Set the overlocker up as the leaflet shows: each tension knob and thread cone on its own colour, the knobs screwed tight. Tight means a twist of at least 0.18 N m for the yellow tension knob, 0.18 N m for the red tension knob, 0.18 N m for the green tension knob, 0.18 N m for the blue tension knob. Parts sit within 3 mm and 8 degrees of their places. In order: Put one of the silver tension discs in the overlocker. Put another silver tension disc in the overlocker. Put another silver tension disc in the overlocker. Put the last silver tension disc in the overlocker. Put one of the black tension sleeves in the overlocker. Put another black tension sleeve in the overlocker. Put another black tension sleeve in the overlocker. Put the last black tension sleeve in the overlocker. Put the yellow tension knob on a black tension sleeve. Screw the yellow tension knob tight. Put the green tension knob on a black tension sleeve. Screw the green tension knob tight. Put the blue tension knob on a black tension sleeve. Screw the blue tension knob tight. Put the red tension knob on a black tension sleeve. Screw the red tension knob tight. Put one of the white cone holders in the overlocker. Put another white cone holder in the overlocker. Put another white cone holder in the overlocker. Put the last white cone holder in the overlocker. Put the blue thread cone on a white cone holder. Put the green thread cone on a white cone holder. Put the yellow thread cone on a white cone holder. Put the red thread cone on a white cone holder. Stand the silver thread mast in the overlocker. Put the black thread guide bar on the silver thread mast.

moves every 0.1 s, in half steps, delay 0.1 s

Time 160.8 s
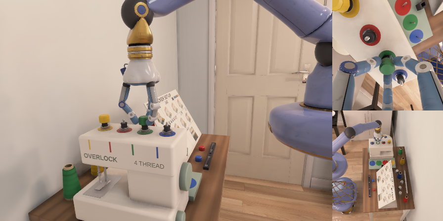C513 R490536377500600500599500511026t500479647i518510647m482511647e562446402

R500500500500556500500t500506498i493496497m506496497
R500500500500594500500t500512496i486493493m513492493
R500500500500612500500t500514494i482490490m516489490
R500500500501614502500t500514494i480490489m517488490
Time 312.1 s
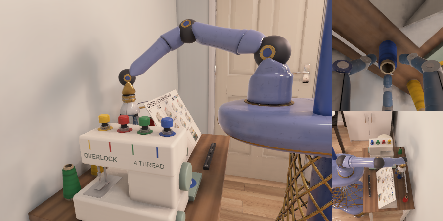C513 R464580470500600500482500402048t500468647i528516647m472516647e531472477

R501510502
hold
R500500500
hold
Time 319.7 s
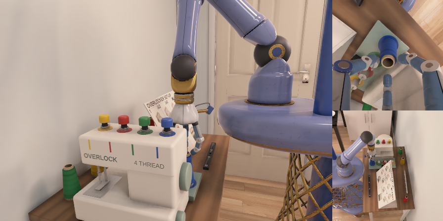C513 R517564401500600502482502402047t500468647i527515647m473515647e541432437

R475406506e557466545
R463408510497500499500
R449416512
R435426515
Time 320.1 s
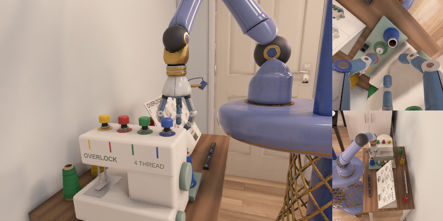C513 R510544403500600501482501402048t500468647i528516647m472516647e552426444

R421440517
R414452522
R413460522
R414464522498502501500
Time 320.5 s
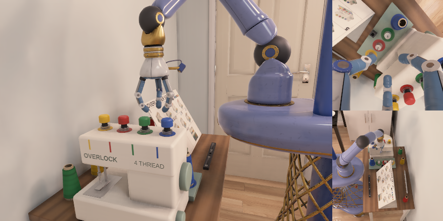C513 R492532407501600501482501402048t500468647i528516647m472516647e549429448

R428472517
R446480514
R471490507
R490496503
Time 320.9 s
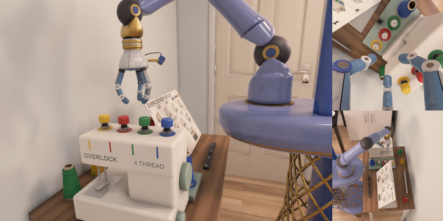C513 R480528410501600500481500402048t500468647i528516647m472516647e544433449

hold
hold
hold
B506504500
B516511500
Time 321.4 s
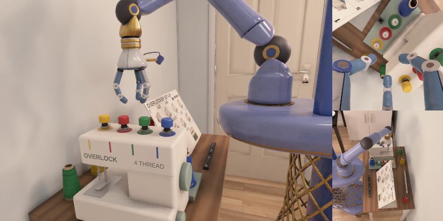C513 R480528410500600500481500402048t500468647i528516647m472516647e543433449

B525518501
B529522501
B530522500
B526518500
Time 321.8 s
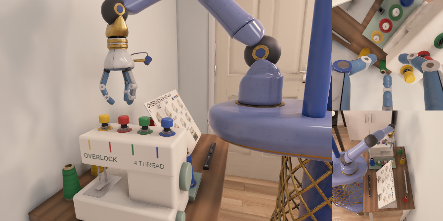C513 R466528406500600500482500402048t500468647i528516647m472516647e529433445

B518513501
hold
hold
hold
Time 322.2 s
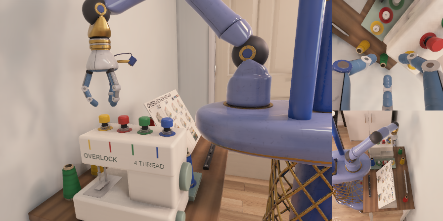C513 R459528403500600500482500402048t500468647i528516647m472516647e523433443

hold
hold
hold
hold
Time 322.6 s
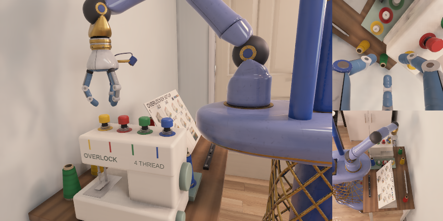C513 R459528404500600500482500402048t500468647i528516647m472516647e523433443

hold
R478510497
R456520493
R436528489
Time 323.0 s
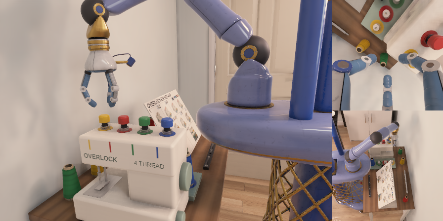C513 R456529403500600500482500402048t500468647i528516647m472516647e522434443

R424534487
R420540486
R419548488
R427560490
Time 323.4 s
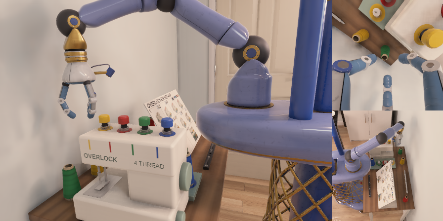C513 R440537401501600500482500402048t500468647i528516647m472516647e509447439

R440570490
R453580492
R465588495
R475588495
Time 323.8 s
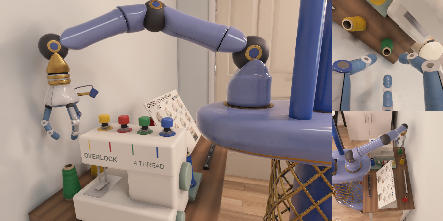C513 R427556399501600500482500402048t500468647i528516647m472516647e496467432

R484584497
R491570499
R498554501e492532502
R500528500e496520508
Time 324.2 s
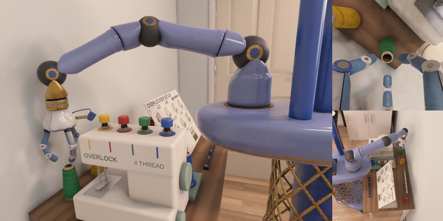C513 R425570398501600500482500402048t500468647i528516647m472516647e493476430

Re499504503
R500500500
hold
R500502500
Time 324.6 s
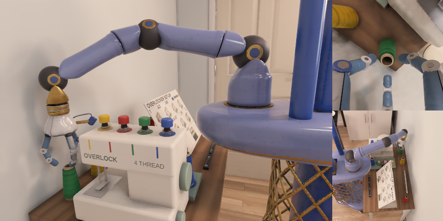C513 R425573398500600500482500402048t500468647i528516647m472516647e493478430

R501512502
R503524501
R503530501500498500500
R500532500
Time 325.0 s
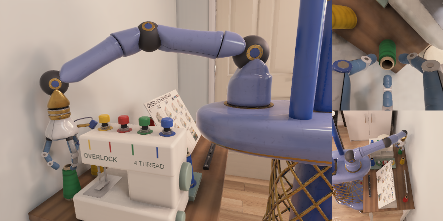C513 R425577398500600500482500402048t500468647i528516647m472516647e492480430

R500528500
R500522500
R500510500
hold
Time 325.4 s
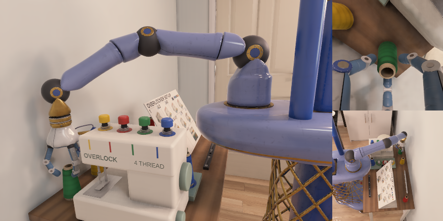C513 R425582398500600500482500402048t500468647i528516647m472516647e492484429

hold
R501500502t500503500i497499500m502499500
Rt500506500i495498500m504498500
Rm504498500
Rt500506500i496498500m504498500
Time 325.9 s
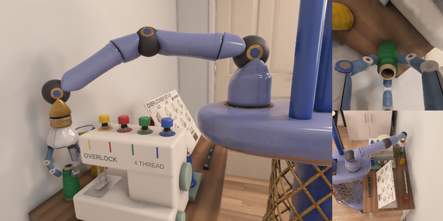C513 R425582399500600500482500402040t500473647i524514647m475514647e492484430

Rt500506500i496497500m504498500
Rt500506500i496497500m504498500
Rt500502499i498499499m501499499
Rt500506497i492496497m508495497
Rt500511494i486492493m514491493
Rt500514494i483490492m517490492
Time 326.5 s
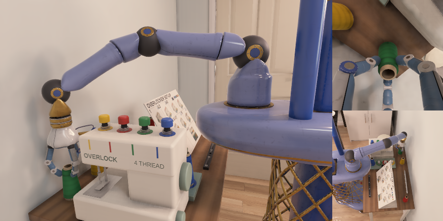C513 R425582399500600500482500402033t500477647i521513647m478513647e492484430

hold
Rt500512495
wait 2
R500492500
R500482500
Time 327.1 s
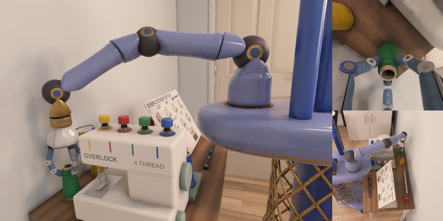C513 R425582398500600500482500402032t500478646i521512646m478513646e492484430

R502464499500502500500
R502442499
R504422501500504500500
R506406500500506500500
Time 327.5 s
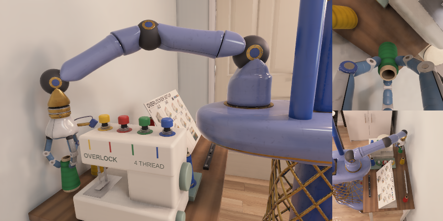C513 R425570398500600500481500402032t500478646i521512646m478513646e493475431

R509398501500506500500
R511396503499506498500e523444512
R518396503501508497500e525446511
R522398503501508497500
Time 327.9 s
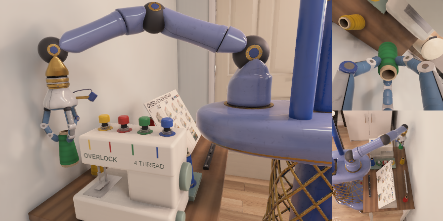C513 R428548399499600500476500403032t500478646i521512646m478513646e499462433

R528400503499506498500
R535400503500506500500
R544406507499508498500i484492492m517490492
R555412507499506498500
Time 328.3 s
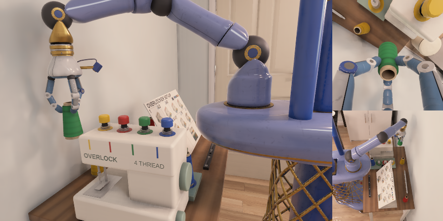C513 R435526400499600500470500404032t500478646i520512646m478513646e507447435

R566422508499506498500
R577432511501508497500
R590448511501506497500
R597466513499506498500e583438515
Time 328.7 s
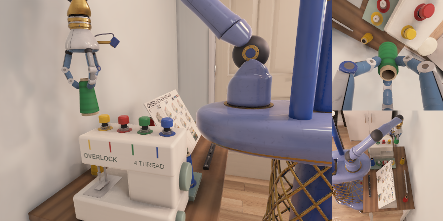C513 R452512402499600501466500406032t500478646i520512646m478513646e523432438

R600484512499508498500e585444510
R603500513499508498500
R603514513499506496500
R599526512501506496500
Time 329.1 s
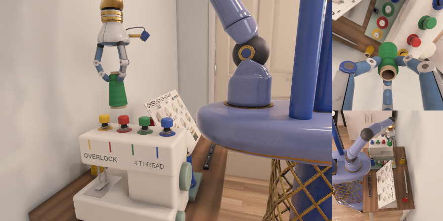C513 R474511404499600500461500408032t500478646i520512646m478513646e543420438

R592544512501506496500
R583560511499506498500
R570574509499506498500
R557584507499508498500
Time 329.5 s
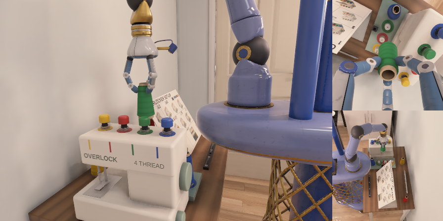C513 R492524406499600501457500410031t500478646i520512646m478513646e554415432

R542590505499508498500
R531594505500506500500
R522596503500506500500
R513590502500506500500
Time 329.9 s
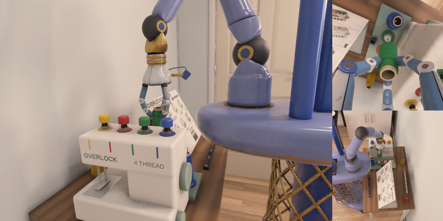C513 R499545408500600500452500412031t500478646i520512646m478513646e543420436

R506576500
R502556499501502502500
R500530500501502502500
hold
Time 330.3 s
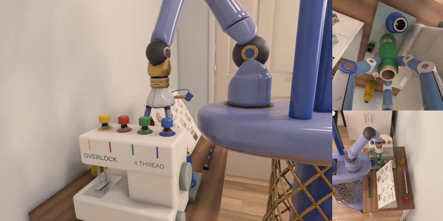C513 R500558408500600500450500413031t500478646i520512646m478513646e531425435

hold
R500498500
R500500500
R500510500
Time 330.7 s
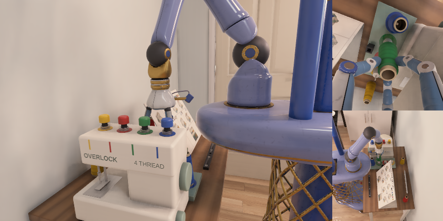C513 R500558408500600500450500413031t500478646i520512646m478513646e532425435

R502520499
R500528500
R500532500
R500536500
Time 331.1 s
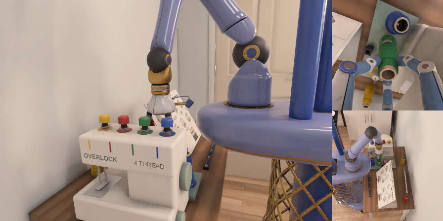C513 R500564408500600500450501413031t500478646i520512646m478513646e526428433

R500536500
R500534500
R500532500
R500526500i485492493m518491491
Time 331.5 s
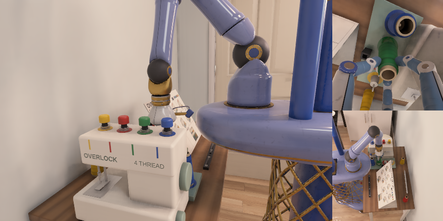C513 R500572408500600500450501413031t500478646i520512646m478513646e520433429

R501520502
R501516502
R502512499
hold
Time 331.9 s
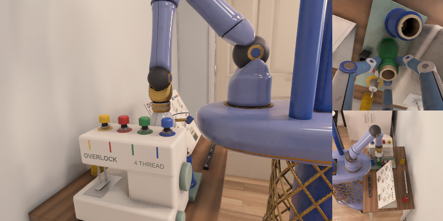C513 R501576408500600501450501413031t500478646i520512646m478513646e517435425

R500500500
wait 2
Rt500506498i492496497m509495497
R500498500t500499500i499500500m501500500
Ri501500500m499500500
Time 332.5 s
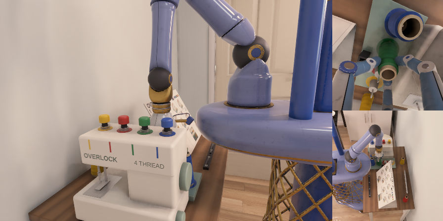C513 R501576408500600501450501413033t500477646i521512646m478513647e517435425

R500496500t500499500i501501500m499501500
R500490500t500499500i501501500m499501500
R500484500t500498500i502501500m498501500
R494468502500498500500t500493500i505503500m496502500
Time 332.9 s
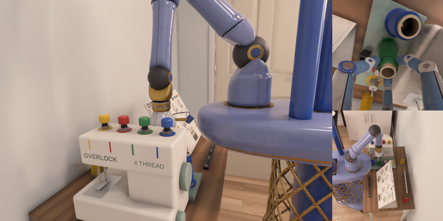C513 R500574408500600501450501413037t500475647i523513647m476514647e518434427

R485452505500496500500
R463446514499492498500
R438450524499488498500t500498500
R418466533500486500500e499516563
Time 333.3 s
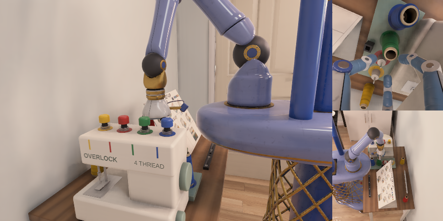C513 R492563411500600501455501411047t500469647i527516647m472516647e524431438

R408486534500486500500e479534553
R402502536500488500500
R404512535500488500500
R405516537501486502500
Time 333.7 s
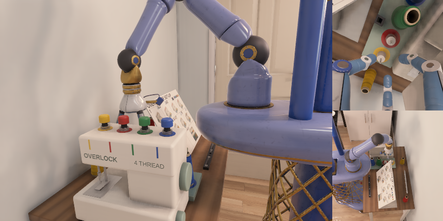C513 R472562418501600500464501407048t500468647i527516647m472516647e518440448

R404520535499486503500
R406522535501486502500
R407524536501486502500
R410524533501488502500
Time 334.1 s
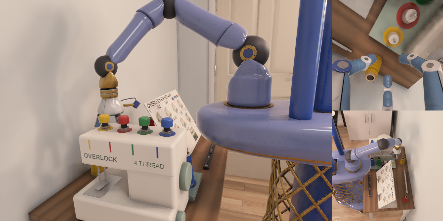C513 R452567426501600500475500403048t500468647i527516647m472516647e509453453

R416526531501488502500
R430526525501490504500
R449522518501494504500
R472512511
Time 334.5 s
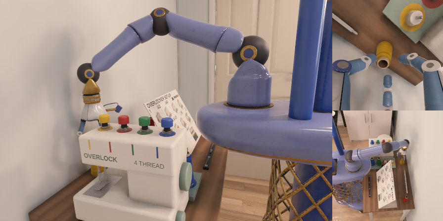C513 R436572431501600500481500402048t500468647i527516647m472516647e502467453

hold
R498500501
hold
R500502500
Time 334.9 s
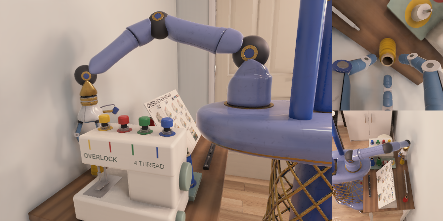C513 R435573432500600500482500402048t500468647i527516647m472516647e502467453

R502512499
R503524501
R503532501e494522506
R500532500
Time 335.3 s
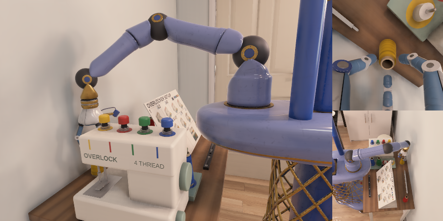C513 R436577432500600500482500402048t500468647i527516647m472516647e501470453

R500528500
R502522499
R500510500
hold
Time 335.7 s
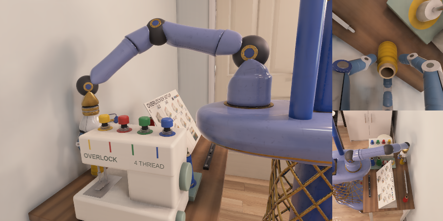C513 R435582432500600500482500402048t500468647i527516647m472516647e500473453

hold
Rt500503500i498498500m503498500
Rt500505500i496497500m504497500
Rt500505500m504497500
Rt500505500i496498500m505497500
Rt500505500i496498500m505498500
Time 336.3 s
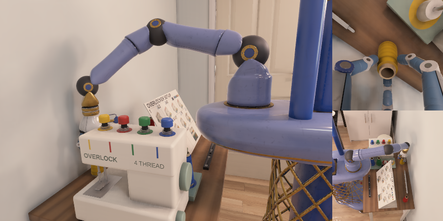C513 R435582432500600500482500402039t500473647i524514647m476513647e500473453

Rt500505500i496498500m505498500
Rt500501500i499500500m501499500
Rt500505498i493496497m508495497
Rt500510495i487492494m514492493
Rt500514494i483490492m518489491
Rm517490491
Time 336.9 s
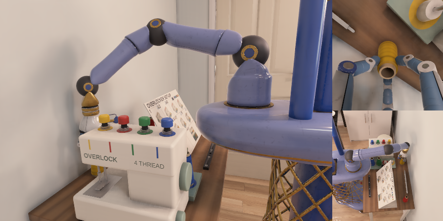C513 R435582432500600500482500402032t500476646i521512646m479512647e500473453

Rt500509496i489494495m511493494
hold
Rm511493495
Ri490493495
hold
R500492500
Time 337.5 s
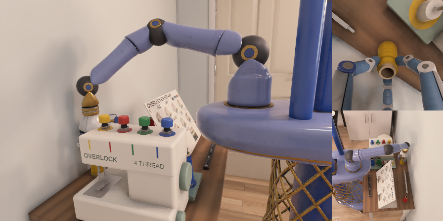C513 R435582432500600500482500402032t500476646i521512646m479512646e500473453

R502482499
R504462499
R504440499
R513420496
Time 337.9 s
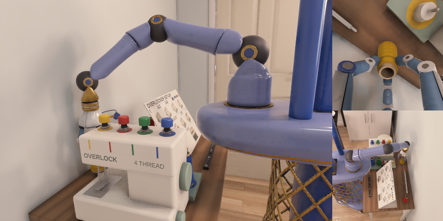C513 R436574432500600500482500402032t500476646i521512646m479512646e502468453

R528410489t500511496i488492494m513492494
R552418479t500512495i486491493m515491493
R573436472t500513494i485490492m516490492
R586464468t500513495e547436502
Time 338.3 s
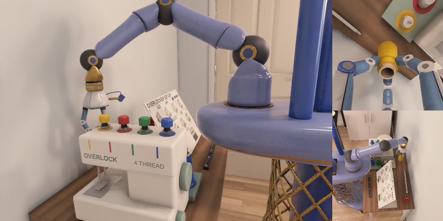C513 R446557428499600500482500402032t500476646i521512646m479512646e511451453

R590490465
R577508471
R560514477
R534510487
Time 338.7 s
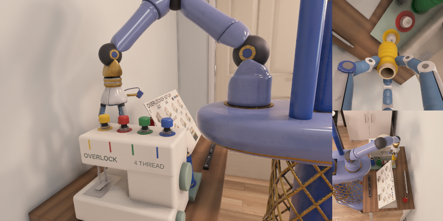C513 R463557421499600500482500402032t500476646i521512646m479512646e518442452

hold
hold
hold
hold
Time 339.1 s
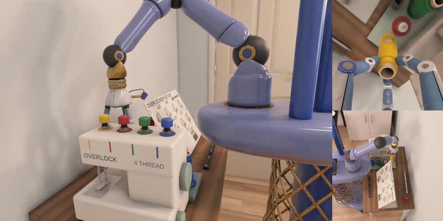C513 R464558421500600500482500402032t500476646i521512646m479512646e518442452

R499510498
R501522496501500497500
R501530497
R502532499504500499500
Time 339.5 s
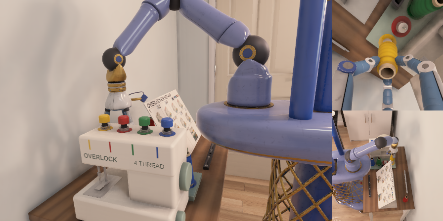C513 R464562420501600501482501402032t500476646i521512646m479512646e515444451

R500534500
R500538500
R500536500i486490493m515489493
R500532500
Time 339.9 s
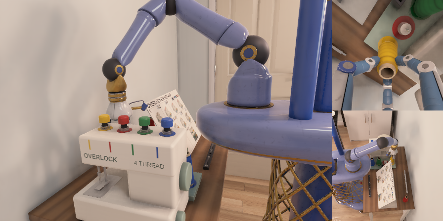C513 R464570420502600502482502402032t500476646i521512646m479512646e511449450

R500526500
R500520500
R502516499
R500512500
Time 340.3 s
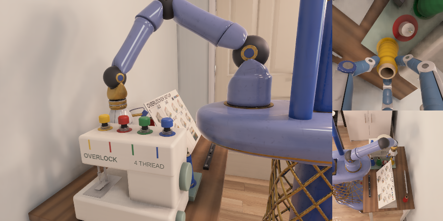C513 R464575420501600502482502402032t500476646i521512646m479511646e509451449

R500506500
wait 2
Rt500511496i489493495m511492495
R500498500t500504499i496497499m504497499
Rt500499500i501500500m499500500
R500496500t500499500i501501500m499501500
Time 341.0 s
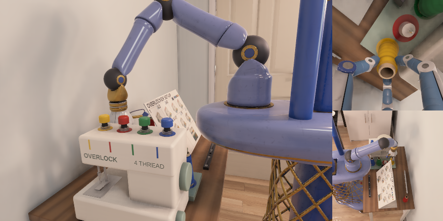C513 R464576420501600502482502402033t500475647i521512646m479512647e508452449

R500490500t500499500i501501500m499501500
R500482500t500498500i502501500m498501500
R501464502t500495500i505503500m495503500
R501442504
